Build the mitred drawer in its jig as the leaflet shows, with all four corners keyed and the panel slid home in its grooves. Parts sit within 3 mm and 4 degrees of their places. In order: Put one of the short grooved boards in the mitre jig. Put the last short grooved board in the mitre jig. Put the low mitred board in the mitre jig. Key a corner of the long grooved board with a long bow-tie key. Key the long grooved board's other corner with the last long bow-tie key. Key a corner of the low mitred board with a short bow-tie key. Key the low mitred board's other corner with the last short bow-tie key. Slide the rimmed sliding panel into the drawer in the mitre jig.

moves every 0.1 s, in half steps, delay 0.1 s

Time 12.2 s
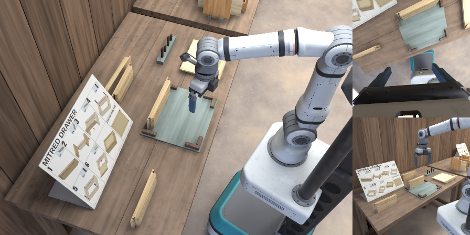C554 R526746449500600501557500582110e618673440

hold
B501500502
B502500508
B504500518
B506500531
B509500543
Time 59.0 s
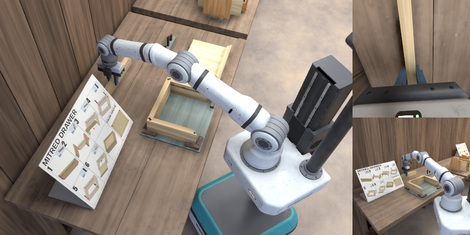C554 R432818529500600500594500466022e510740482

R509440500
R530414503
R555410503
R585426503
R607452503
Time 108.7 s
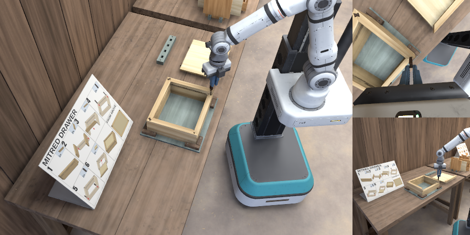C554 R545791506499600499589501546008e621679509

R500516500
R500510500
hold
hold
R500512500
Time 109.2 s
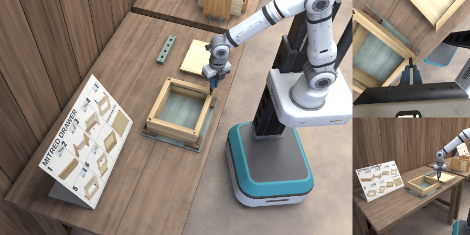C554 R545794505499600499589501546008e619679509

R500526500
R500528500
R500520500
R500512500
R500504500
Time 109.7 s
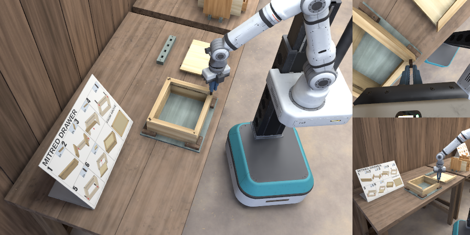C554 R545798505500600499589501546008e616680509

hold
hold
R500518500
R500536500
R500544500
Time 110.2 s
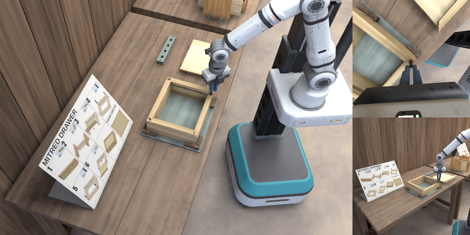C554 R545802506500600499589501546008e614682509

R500538500500500500510
R500522500
hold
hold
R500500500500500500482
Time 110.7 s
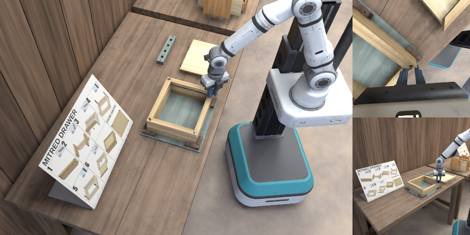C554 R545808505500600499589501546018e610683509

R500500500
hold
hold
hold
R500504500
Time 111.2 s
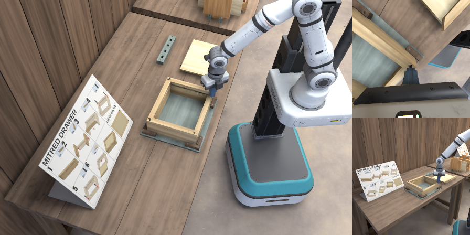C554 R545808506500600499589501546000e610683509

R500508500
hold
R500504500
hold
hold
R500476500
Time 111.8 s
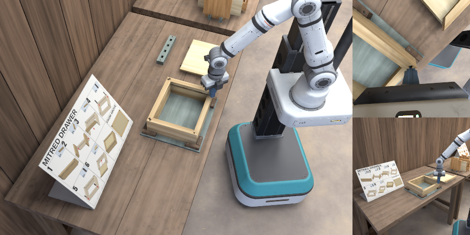C554 R545809506500600499589501546000e610684509

R500446500500498500540
R502426508499492502540
R506428519500482500540
R511454535500466500540
R516486550500450500500
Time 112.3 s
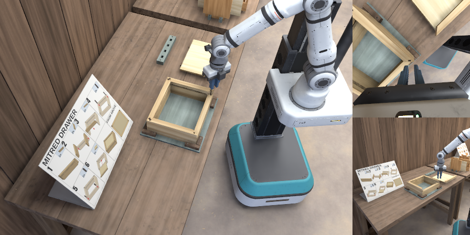C554 R546794510499600499582501558024e620679510

R520506561500442500500
R519512562501440498500
R519514562500440500500
R519514562500440500500
R519514562500438500500
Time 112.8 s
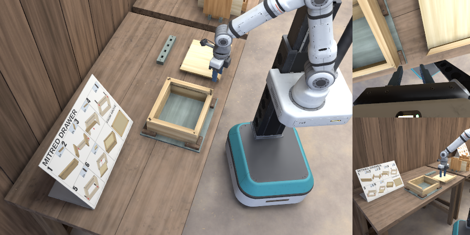C554 R551796524500600499545501589046e621679515

R520514561502438501500
R520514561502440501500
R520514561502440501500
R519514562500438500500
R519514562500438500500
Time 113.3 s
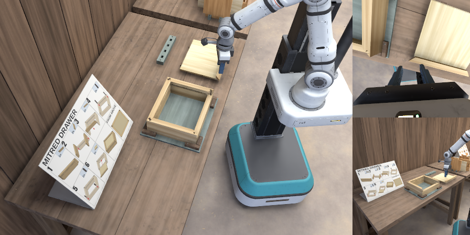C554 R556800541500600499491501600046e621679520

R519514562502440501500
R520514561502440501500
R520514561502438501500
R519514562502438501500
R519514562502440501500
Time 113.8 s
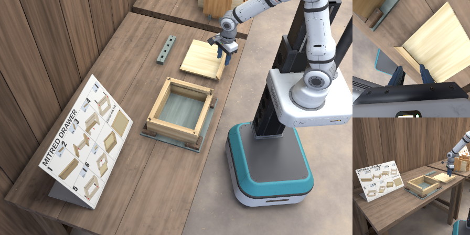C554 R561804559500600500434500575046e620681529

R519514562500440500500
R520514561500440500500
R517514557502444501500
R512522541502460501500
R507530520500478500500
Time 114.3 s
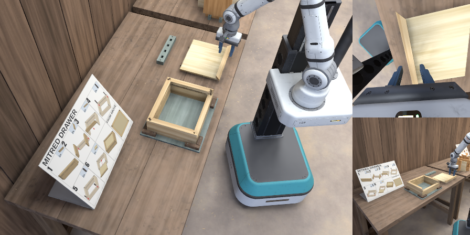C554 R566809574500600500406500535046e618683537

R502522508500490500500
hold
hold
R501500498
R500504500
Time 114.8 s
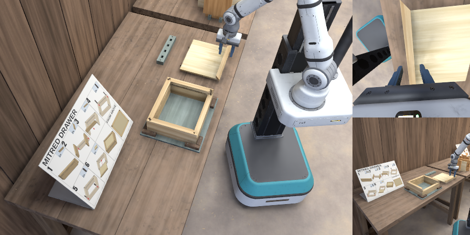C554 R566811575500600500405500531046e617684538

R501514498
R499526497
R500532496501502498500
R499530497
R501520498
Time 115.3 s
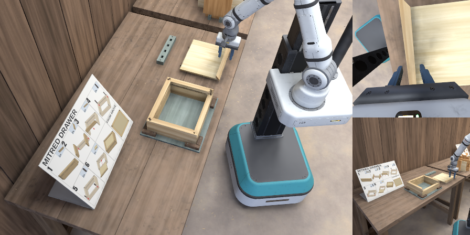C554 R566818574501600500405501532046e613687540

hold
hold
R500498500500500500460
R500500500500500500460
R500500500500500500460
R500500500500500500460
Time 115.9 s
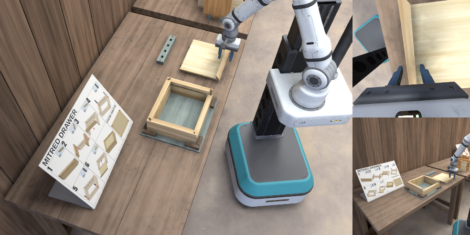C554 R566819574500600500405500532040e613687541

R500500500500500500465
hold
hold
hold
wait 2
R500474500
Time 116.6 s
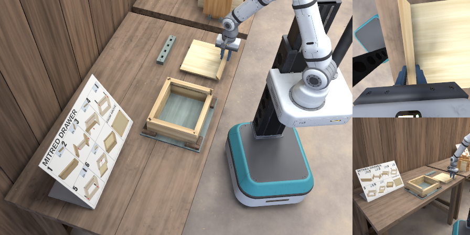C554 R566819574500600500405500532022e613687541

R498450499
R498434499
R499432497
R501432494
R503436481
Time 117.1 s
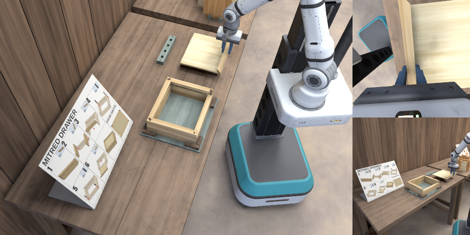C554 R566803574501600500405501532022e621682534

R509446450
R514460419
R520474395
R522482383
R523486376
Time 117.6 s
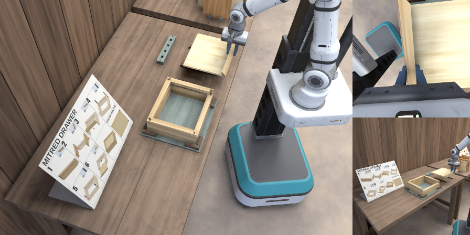C554 R570794552501600501405501532022e634675521

R523486376
R523486376
R523486376
R523486376499498502500
R523488376
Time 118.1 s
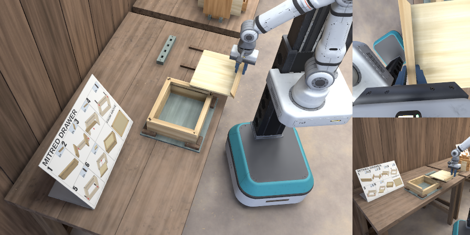C554 R577790520500600501405500532022e648673511

R522486375
R522486375
R522486375
R523488376
R521492382
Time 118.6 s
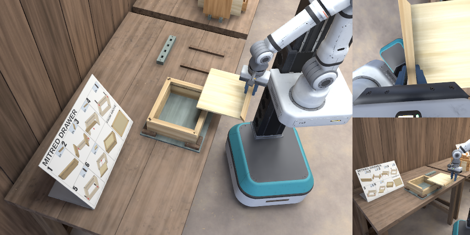C554 R582787490500600501405500531022e653673510

R517504396
R511536429
R506566460
R501576485
R500564496
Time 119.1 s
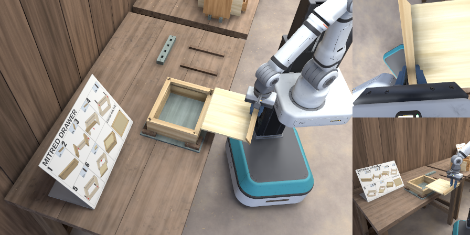C554 R586798470501600500405500531022e642674503

R500536500
hold
hold
hold
R489502503499500502500
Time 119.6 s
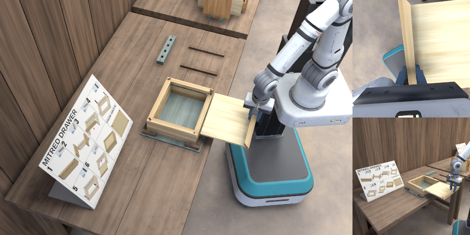C554 R586803470500600500405500531022e639674501

R484504505497500501500
R484508505
R489510503
R489510503
R489506503
